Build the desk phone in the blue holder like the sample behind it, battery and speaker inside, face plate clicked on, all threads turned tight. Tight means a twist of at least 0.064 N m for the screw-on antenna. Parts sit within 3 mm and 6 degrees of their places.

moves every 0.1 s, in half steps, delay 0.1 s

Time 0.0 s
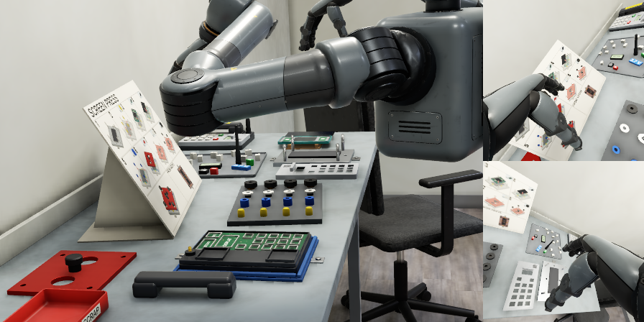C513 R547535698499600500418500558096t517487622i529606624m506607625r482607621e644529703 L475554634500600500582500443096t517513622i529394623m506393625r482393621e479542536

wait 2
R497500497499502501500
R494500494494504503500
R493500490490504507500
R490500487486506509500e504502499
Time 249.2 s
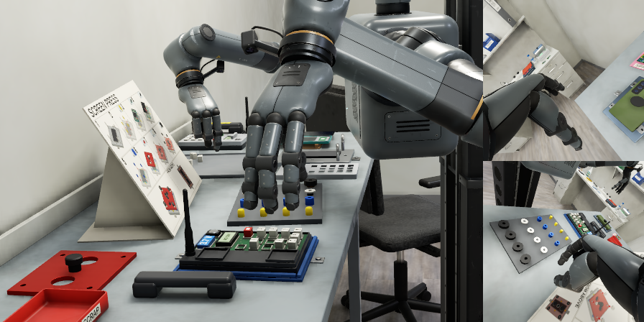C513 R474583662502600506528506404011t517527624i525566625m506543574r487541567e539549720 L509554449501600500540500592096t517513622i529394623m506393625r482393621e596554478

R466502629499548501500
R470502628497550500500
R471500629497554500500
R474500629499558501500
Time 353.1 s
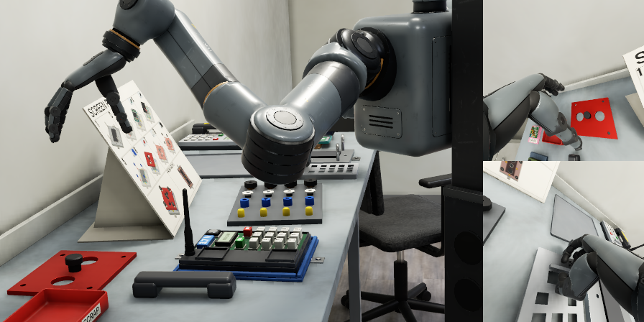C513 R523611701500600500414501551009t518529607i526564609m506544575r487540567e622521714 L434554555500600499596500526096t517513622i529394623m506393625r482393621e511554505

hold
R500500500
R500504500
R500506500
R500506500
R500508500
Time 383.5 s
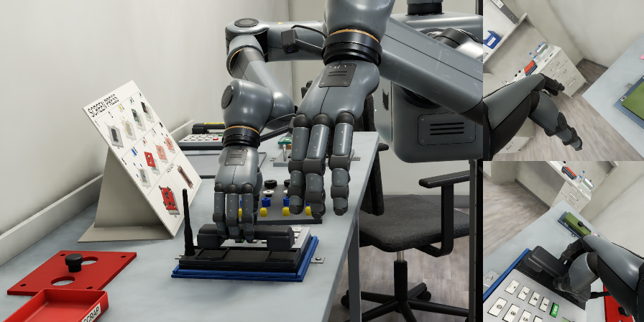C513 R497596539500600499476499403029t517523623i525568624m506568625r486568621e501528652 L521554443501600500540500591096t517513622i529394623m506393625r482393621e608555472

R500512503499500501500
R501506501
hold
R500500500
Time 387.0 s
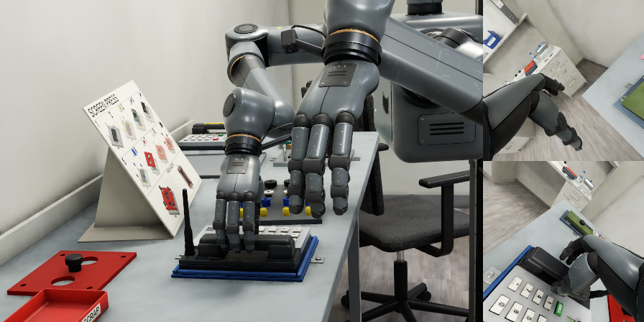C513 R497597540499600499477498403050t517514624i527580625m506580625r484580621e501530653 L521554443501600500540500591096t517513622i529394623m506393625r482393621e608555472

R480392526500510500500
R462394550500518500500e519432549
R447408571503524500500t500498500i500502500m500502500r500502500
R433428588501530499500t500492500i501508500m500508500r499508500
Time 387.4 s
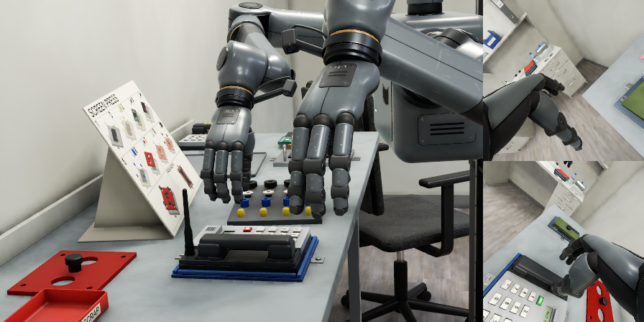C513 R492576545499600498470498405050t517513624i527580625m506580625r484580621e503518660 L521554443501600500540500591096t517513622i529394623m506393625r482393621e608555472

R427446597501534499500t500487500i501513500m500513500r499513500
R426456598501536499500t500483500i502516500m500516500r499516500
R429460593503534500500t500483499i502516500m500517500r499514499
R445478573503526500500t500486498i501513499m500515500r499512500
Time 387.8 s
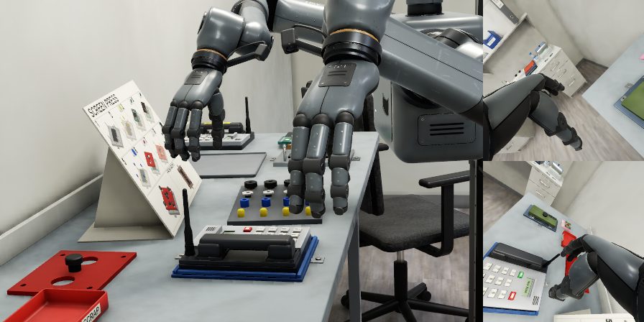C513 R478563565499600499448499415075t517501624i528593625m506593625r483593622e510511675 L521554443501600500541500591096t517513622i529394623m506393625r482393621e608555472

R464496548501518499500i501508498m500509499r499509500e516492524
R482502524501510499500i500503499r499506500
R493500507
hold
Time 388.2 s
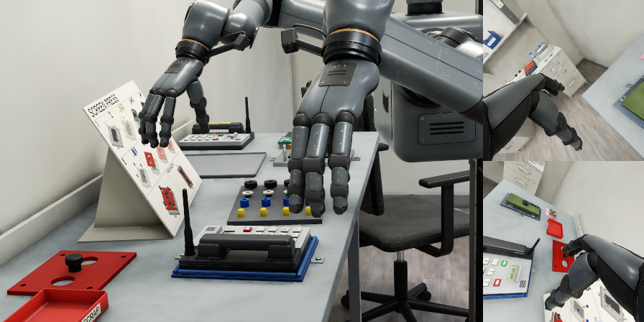C513 R469560577500600500436500423096t517488622i529606623m506607625r482606621e514510682 L521554443501600500541500591096t517513622i529394623m506393625r482393621e608555472

hold
hold
hold
hold
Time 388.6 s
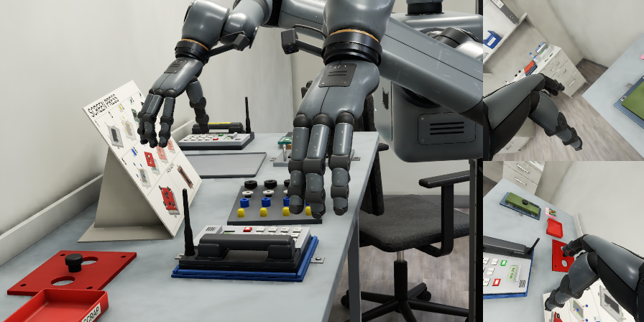C513 R469560577500600500436500423096t517487622i529606623m506607624r482607621e514510682 L521554443501600500540500591096t517513622i529394623m506393625r482393621e608555472

hold
hold
hold
hold
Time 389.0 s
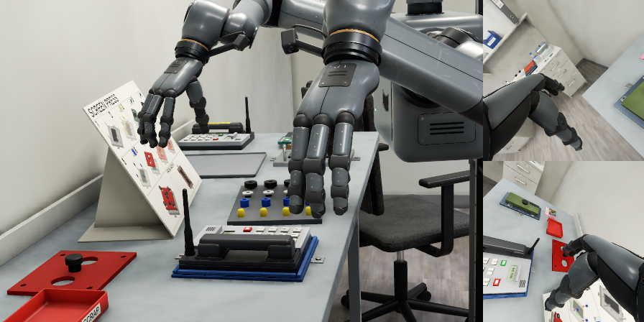C513 R469560577500600500436500423096t517487622i529606623m506607624r482607621e514510682 L521554443501600500540500591096t517513622i529394623m506393625r482393621e608555472

hold
hold
hold
hold
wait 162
done
